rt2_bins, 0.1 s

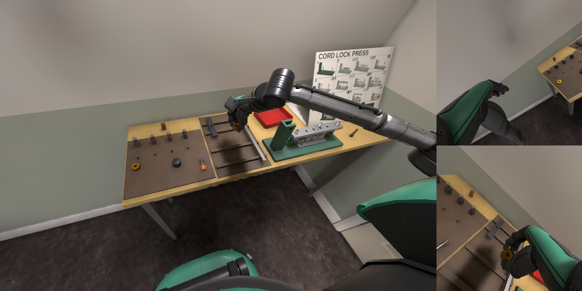R 499 -225 111, 1 0 -100, 99 11 1, 17, tips 16 29 124, 24 61 126, 5 61 125, -10 41 57, -22 41 52. L 352 349 370, 0 0 -100, -100 0 0, 96, tips 15 12 123, 21 -106 124, 4 -106 125, -13 -107 122, -28 -104 102. Base. Head -18 42. Camera 144 -26 481, 60 -23 -77, -31 -95 5

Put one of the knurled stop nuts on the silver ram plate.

0 125 110 136 128 129 132 249 128 128 128 128 128 128 128 128 128 128 128 128 128 128 128 128 128 128 128 128 128 0 128 128 128 128 128 128 128 128 128 128 128 128 128 128 128 128 128 128 128 128
